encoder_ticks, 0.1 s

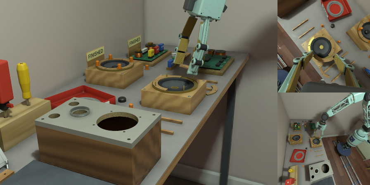R joints 7 46 87 18 37 -64, 967 -47 974, 21 17 -96, 68 -73 2, 102. Torso joints 143. Camera 614 1003 1316, 42 -83 -38, -90 -45 -2
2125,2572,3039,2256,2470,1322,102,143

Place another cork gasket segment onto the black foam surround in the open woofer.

2123,2576,3044,2265,2480,1303,101,143
